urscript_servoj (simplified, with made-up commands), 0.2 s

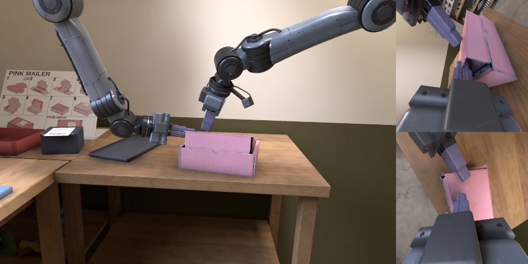R joints 31 17 -107 96 -3 -57 22, 226 82 934, 30 33 -89, 95 -3 31, 0. L joints 1 38 -73 62 14 52 -50, 248 140 902, 40 -90 -16, -32 3 -95, 5. Torso joints 705. Base. Camera -635 -127 1130, 94 26 -24, 27 -96 2
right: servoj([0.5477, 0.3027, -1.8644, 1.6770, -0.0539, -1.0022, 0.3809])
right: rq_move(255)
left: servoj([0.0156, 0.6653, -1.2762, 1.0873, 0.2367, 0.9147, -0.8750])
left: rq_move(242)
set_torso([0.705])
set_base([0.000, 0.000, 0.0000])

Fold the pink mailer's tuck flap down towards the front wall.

right: servoj([0.5480, 0.3024, -1.8657, 1.6777, -0.0526, -1.0029, 0.3805])
left: servoj([0.0157, 0.6655, -1.2766, 1.0850, 0.2354, 0.9152, -0.8745])
left: rq_move(212)
set_base([0.000, 0.000, 0.0001])
